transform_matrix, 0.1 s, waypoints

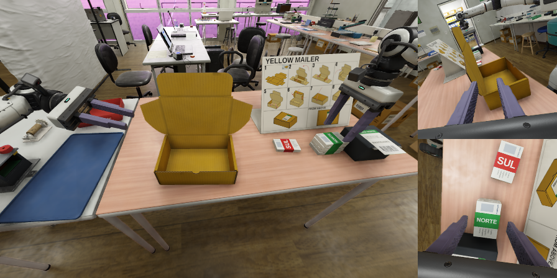R 552 -448 899, -3 0 -100, 99 11 -3, 82. L 517 249 968, -7 -97 -25, -97 12 -19, 40. Base. Head 0 44. Camera 152 0 1240, 72 0 -70, 0 -100 0
right matrix: -0.114 0.993 -0.026 0.552 0.993 0.114 0.004 -0.448 0.007 -0.026 -1.000 0.899; gripper: 0.082
left matrix: -0.212 -0.975 -0.069 0.517 -0.228 0.118 -0.966 0.249 0.950 -0.189 -0.248 0.968; gripper: 0.040
base: 0.000 0.000 0.000
head: 0.002 0.770

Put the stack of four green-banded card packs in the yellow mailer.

right matrix: -0.115 0.993 -0.023 0.553 0.993 0.115 -0.005 -0.450 -0.002 -0.023 -1.000 0.899
left matrix: -0.028 -0.995 0.096 0.539 -0.076 -0.093 -0.993 0.250 0.997 -0.035 -0.073 0.973
base: 0.000 0.000 -0.001
head: 0.011 0.770
